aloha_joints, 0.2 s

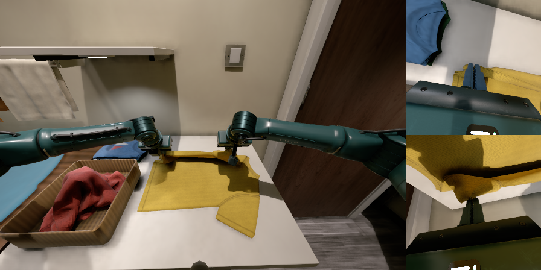R joints 91 35 -90 104 -125 77 -108, 569 -115 94, 61 1 -79, -1 100 1, 4. L joints 94 39 -99 98 62 -67 67, 588 163 58, 55 0 -84, -1 -100 0, 3. Torso joints 255. Base. Head -1 31. Camera 119 -2 426, 85 -2 -52, -2 -100 0
[1.648, 0.681, -1.733, 1.719, 1.080, -1.177, 1.162, 0.03, 1.586, 0.610, -1.563, 1.816, -2.177, 1.351, -1.876, 0.03, 0.255, 0.000, 0.000, 0.000, -0.020, 0.548]

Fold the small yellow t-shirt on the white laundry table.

[1.635, 0.705, -1.743, 1.780, 1.010, -1.170, 1.221, 0.01, 1.567, 0.640, -1.579, 1.907, -2.230, 1.366, -1.809, 0.01, 0.255, 0.000, 0.000, 0.000, -0.020, 0.548]
